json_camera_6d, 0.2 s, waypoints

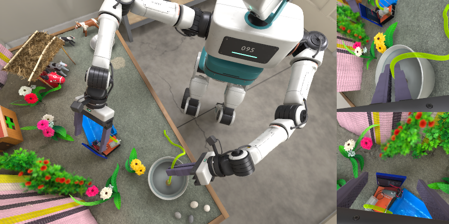R -295 106 643, -33 80 50, -86 -47 20, 110. L 10 223 643, -79 28 54, 48 -28 84, 7. Camera 782, 1 -38 -93
{"right": {"position": [-0.295, 0.106, 0.643], "rotation": [-0.398, 0.362, -0.843, -0.857, -0.473, 0.202], "gripper": 0.110}, "left": {"position": [0.010, 0.223, 0.643], "rotation": [-0.384, -0.920, -0.085, 0.475, -0.276, 0.836], "gripper": 0.007}}

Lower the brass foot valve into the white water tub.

{"right": {"position": [-0.295, 0.106, 0.643], "rotation": [-0.398, 0.361, -0.843, -0.857, -0.473, 0.202], "gripper": 0.110}, "left": {"position": [0.009, 0.223, 0.643], "rotation": [-0.386, -0.919, -0.084, 0.474, -0.275, 0.836], "gripper": 0.030}}
